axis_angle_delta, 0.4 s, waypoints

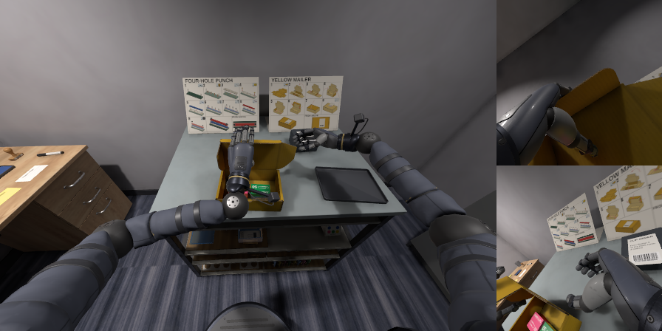R 651 -219 1024, -11 93 -35, 99 11 -1, 50, tips 15 14 124, 21 79 126, 4 80 126, -12 80 122, -27 82 110. L 589 -23 1062, 93 -14 -33, -33 4 -94, 96, tips 15 12 123, 21 -105 125, 4 -106 125, -13 -107 121, -28 -105 102. Base. Head -2 44. Camera 132 -3 1410, 72 -2 -69, -3 -100 0

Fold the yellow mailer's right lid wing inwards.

right position: 0.0 0.0 0.0; gripper: 5.0; thumb: 0.0 -0.1 0.0; index: 0.0 -0.1 0.0; middle: 0.0 0.0 0.0; ring: 0.0 0.0 0.0; little: 0.0 0.0 0.0
left position: 0.8 -0.2 -4.0; rotation: -0.09 -0.99 0.08 3.1; thumb: 0.0 0.0 0.0; index: 0.0 -0.1 0.0; middle: 0.0 0.1 0.0; ring: 0.0 -0.1 0.0; little: 0.0 0.0 0.0
base: 0.0 0.0 0.0
